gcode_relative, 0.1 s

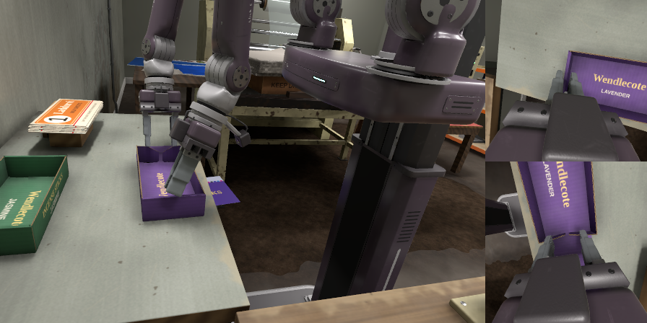R 439 -123 55, -2 35 -94, 100 7 0, 52. L 425 124 67, 41 22 -89, 6 -97 -22, 15. Base. Camera 472 640 357, -28 -87 -41, -96 26 11

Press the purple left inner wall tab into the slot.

T1 G91 G1 X0.0 Y0.0 Z0.0 A0.0 B0.0 C0.0 S52.9
T2 G91 G1 X-2.8 Y0.2 Z2.3 A-3.2 B0.0 C0.0 S28.0
